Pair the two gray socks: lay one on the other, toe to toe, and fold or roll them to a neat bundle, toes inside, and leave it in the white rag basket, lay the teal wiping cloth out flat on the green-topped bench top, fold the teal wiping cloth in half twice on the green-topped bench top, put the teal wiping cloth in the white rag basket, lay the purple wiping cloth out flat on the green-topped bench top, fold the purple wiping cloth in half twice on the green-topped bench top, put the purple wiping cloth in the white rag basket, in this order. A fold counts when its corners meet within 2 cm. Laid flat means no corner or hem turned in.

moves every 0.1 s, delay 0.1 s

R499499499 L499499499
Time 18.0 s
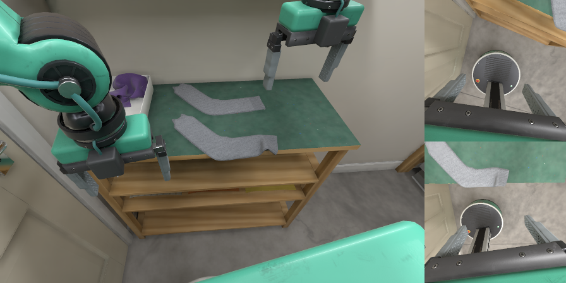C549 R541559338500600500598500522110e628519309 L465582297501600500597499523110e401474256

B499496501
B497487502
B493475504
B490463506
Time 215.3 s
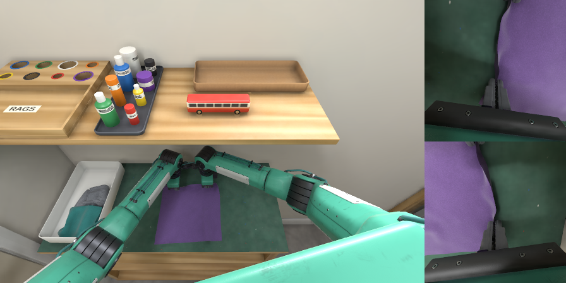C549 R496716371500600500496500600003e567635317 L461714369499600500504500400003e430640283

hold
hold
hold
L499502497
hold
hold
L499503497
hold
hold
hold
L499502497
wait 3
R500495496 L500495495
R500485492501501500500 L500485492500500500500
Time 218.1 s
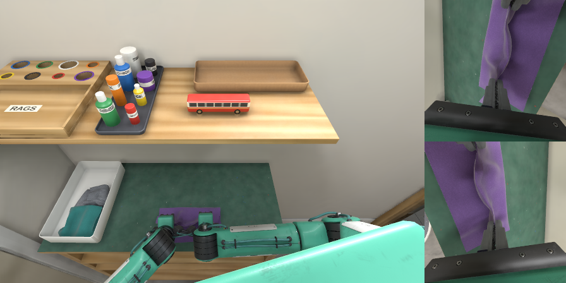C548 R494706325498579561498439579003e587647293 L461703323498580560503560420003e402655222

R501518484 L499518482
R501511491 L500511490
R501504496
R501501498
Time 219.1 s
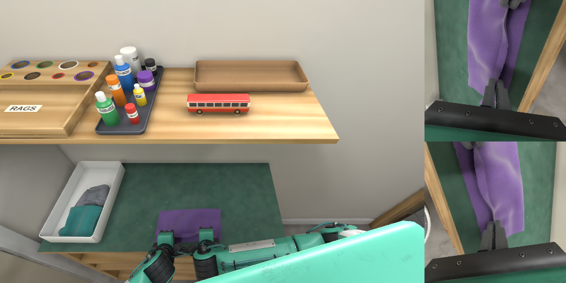C549 R495712318498576564498436576004e586650288 L461710316498577564503564423015e401654212

hold
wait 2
R500499498 L500499499
R501496495 L500495495
R501492491499500500503 L500490491499500500503
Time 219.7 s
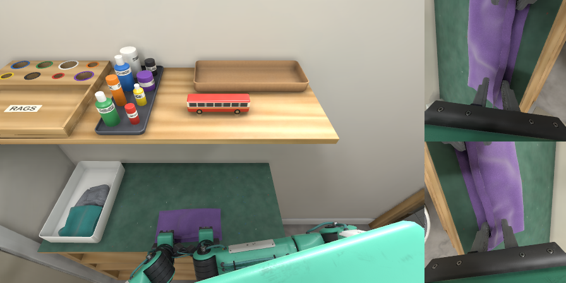C549 R495712318498576564498436576025e586650288 L461710316498577564503564423025e401654211

R503483491494500500500 L499483492494500500500
R506475494487500499511 L496476496487500500508
R509472507479500499500 L492473507479499499500
R511472519472500499507e511482529 L489472519471499499507
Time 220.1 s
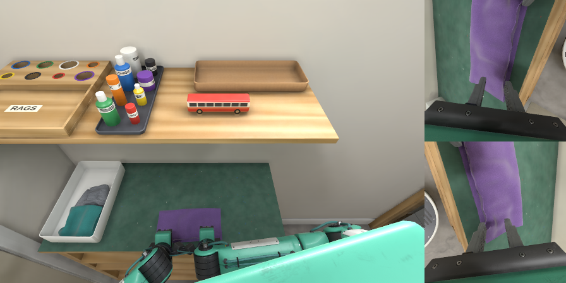C548 R496705316498583556498444583036e589648289 L460704314498583556503556417036e399653214

R511472525469500498500 L489471525468500498500
R510472525469500498500 L490472525469500498500
R508477518475500499500 L493477518475500499500
R505484511484500500500 L495484511483500499500
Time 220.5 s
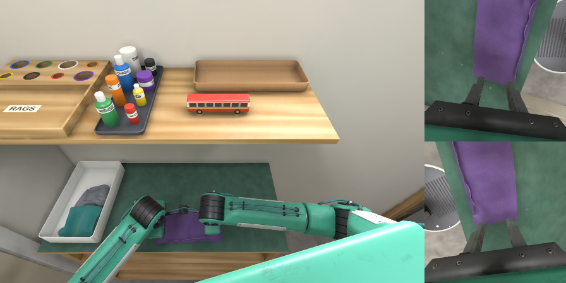C549 R501694324500599515497485599043e592641300 L455692322500599515504515401043e402653238

R503492504492500500500 L497491504492500500500
R501496500498500500503 L499496500498500500503
R500499499500500500500
hold
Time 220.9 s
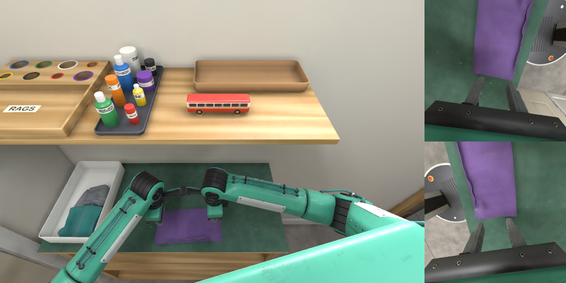C549 R502689327500600500497500600045e592638304 L454687325500600500503500400044e404652248

hold
R500499500
hold
hold
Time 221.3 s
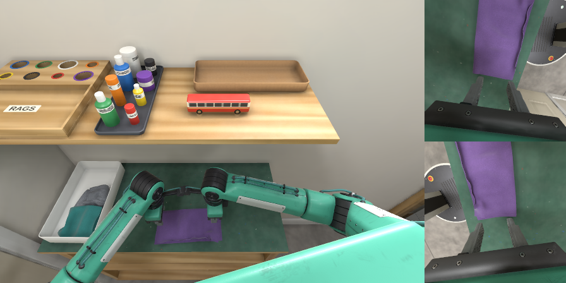C549 R502689327500600500497500600046e592638304 L454687325500600500503500400046e404652248

hold
hold
R501505495500501500496 L493498500500496500500
R502512490500503500476 L485497501500490500503e501501496
R503521483500505500500 L473495502500483500500
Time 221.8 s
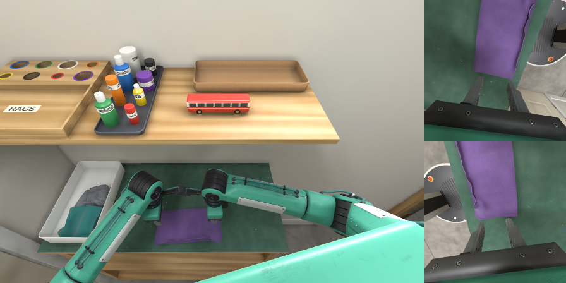C549 R502691326500600500498500600031e592639303 L452687326500600500508500400048e404652248

R504528477500506500485 L463494503500477500504
R504532475500506500500 L456493504500474500500
R504533478500506500500 L453493505500471501503
R503531485500504500500 L452492506500470501500
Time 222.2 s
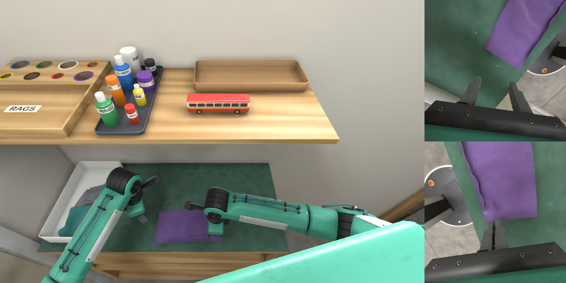C549 R504704317500600500507500600003e594643296 L435685328501600500542499409056e402652244

R501526492501502500500 L452492506500471501504
R500519496 L455493505500473501500e499500499
R501513498 L460494504500475500500
R501506499 L471495503500481500500
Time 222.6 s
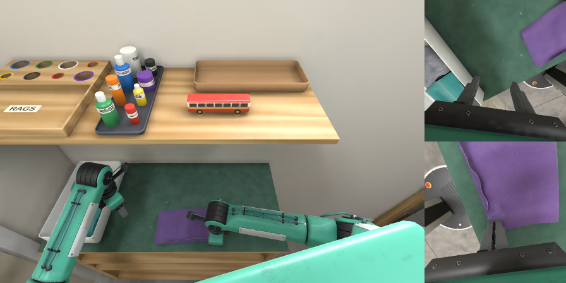C549 R504715314500600500510500599003e593646291 L415682331500600499577499436060e400651242

R501502499 L481496502501488501500
L491498500
L498499499500499501500
hold
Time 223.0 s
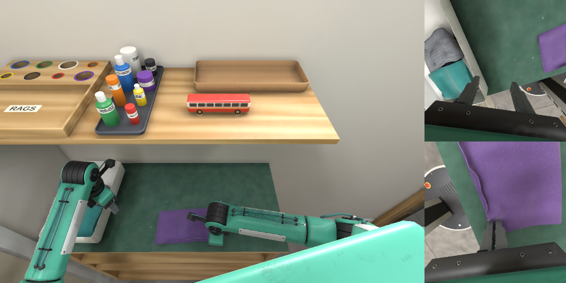C549 R504716314500600500510500599003e593646290 L408681332500600500586500449060e400651243

L501499500500500500500
hold
R501500499499499500500
R502500500499497500500
R505500501500492500500
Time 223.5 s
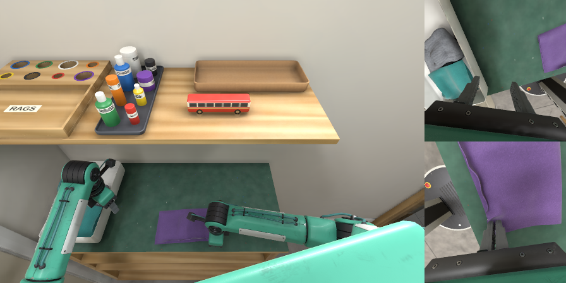C549 R504716314500600500510500600003e593646291 L408681332500600500586500449060e400651243

R508500501501488500500
R508500502500488500500
R507500501500490500500
R504500501500494500500
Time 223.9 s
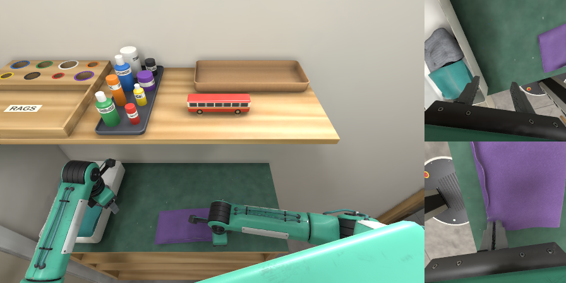C549 R507716315500600500495500600003e595644293 L408681333500600500586500449060e400651243

R502500500
hold
hold
R500492499
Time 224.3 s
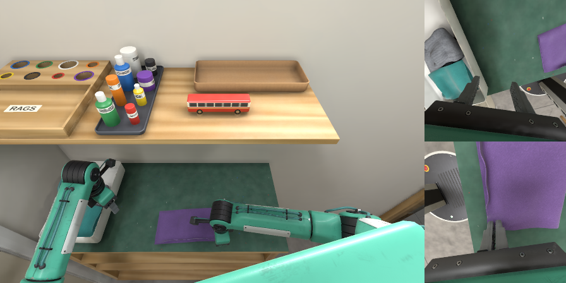C549 R508716315500600500489500599003e596643294 L408681333500600500586500449060e400651243

R499482499500502500506
R494473501500507500500
R487469504500513500513
R478472506500522500500
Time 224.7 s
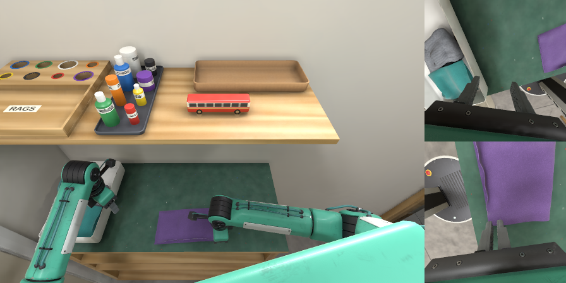C549 R506707316500600500497500600017e596642294 L408681332500600500586500449060e399651243

R471478508500530500510
R468483509500534499500
R467484509500535499509
R467484510500535500500
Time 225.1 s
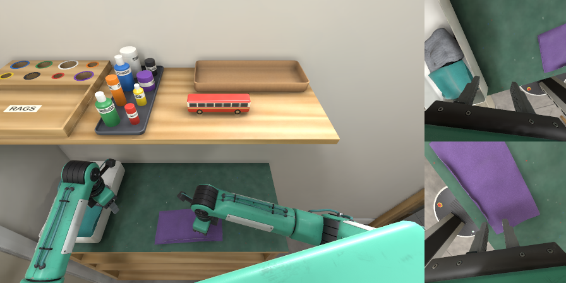C549 R493698320500600500542500591036e584647293 L408681332500600500586500449060e400651243

R467484510500535500510
R469485509500533500500
R471486508500531500503
R478489506501524500500
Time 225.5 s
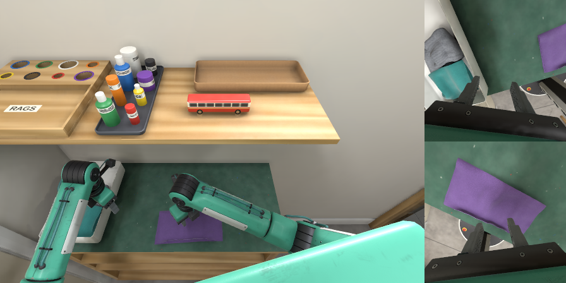C549 R479692324500600499581500558049e566652290 L408681332500600500586500449060e400651243

R486492504501515500500
R494496502500507500500
hold
hold
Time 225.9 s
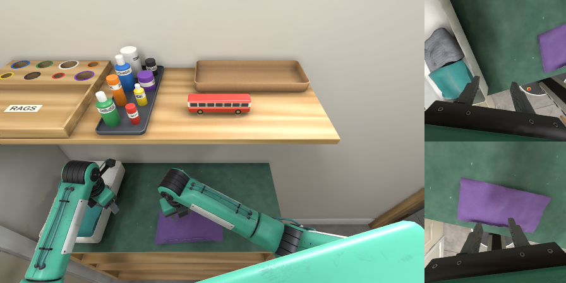C549 R473689326500600500592500540049e556653288 L408681332500600500586500449060e400651243

hold
hold
R503507497500506500505
R506516494500512500525
R509528490500518500500
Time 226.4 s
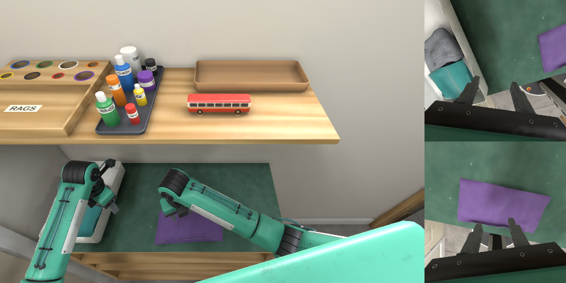C549 R474690326500600500593500537053e556654287 L408681332500600500586500449060e400651243

R511537488501523500504
R509538486501520501500
R507534487500513501500e505505482
R504526487500506500500 L501499499
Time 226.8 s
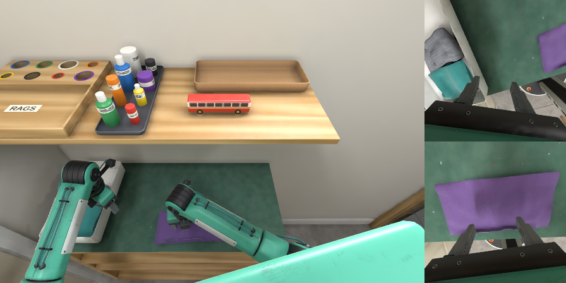C549 R477705321500600500600500509078e558658276 L408681332500600500586500449060e400651243

R502519487
R501512486
R502507487
R502504490
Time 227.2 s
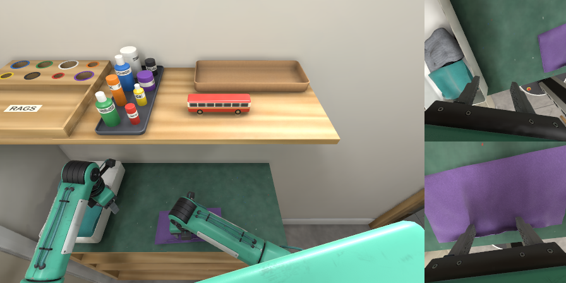C549 R478715316500600500600500503078e559659271 L408681332500600500586500449060e400651243

R501503494
hold
hold
R500493499
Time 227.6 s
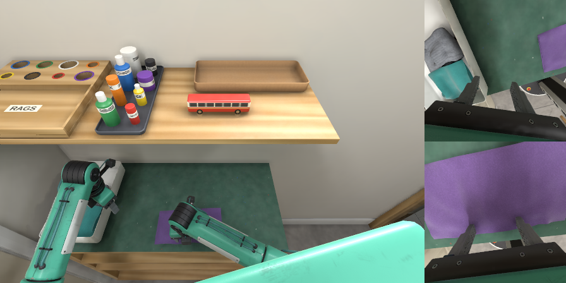C549 R478716313500600500600500503078e560659269 L408681332500600500586500449060e400651243

R497485500500501500493
R487480504
R475480508500501499481
R462487513500501498500
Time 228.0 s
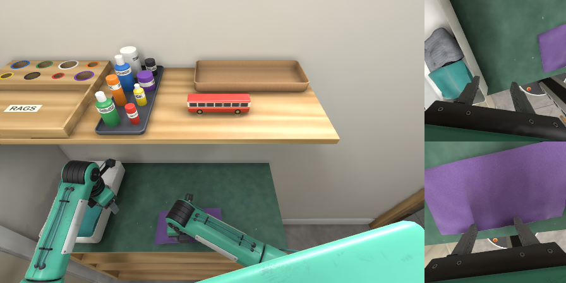C549 R475711314500600500600500502071e557659270 L408681332500600500586500449060e400651243

R456494515500501498500e454489522
R471498509e474490522
R491499502e497493520
R500499500500500500490e505494519
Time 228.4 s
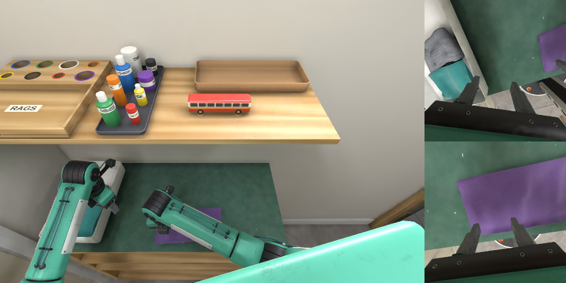C549 R460707319503600500600497501059e543655279 L408681332500600500586499449060e401651243

R488501504e489492517
R473506509500501499500e470489513
R474512508e470490508
R485517504
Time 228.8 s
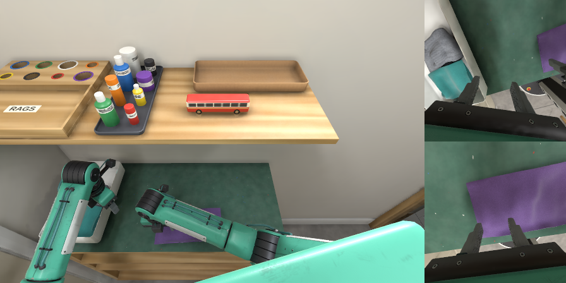C549 R453709322504600500600496500049e536652286 L408681332500600500586500449060e399651243

R496516501
R501511499
hold
R502501499
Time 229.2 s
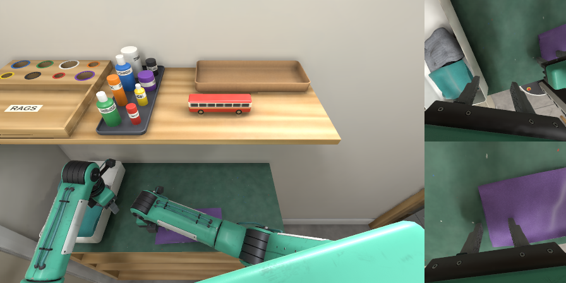C549 R450716323505600500600495500049e532650286 L408681332500600500586500449060e400651243

hold
hold
R501499500
R501501500
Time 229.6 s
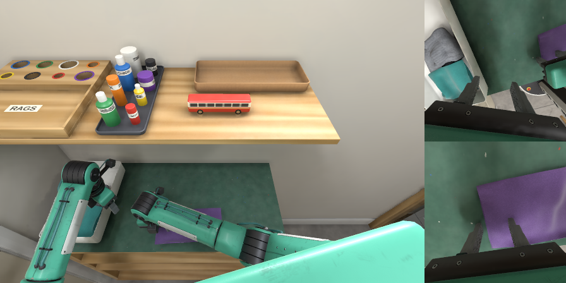C549 R450716323504600500600496500049e532650286 L408681332500600500586500449060e400651243

R501502500
R501504500
hold
R504503500500501499500
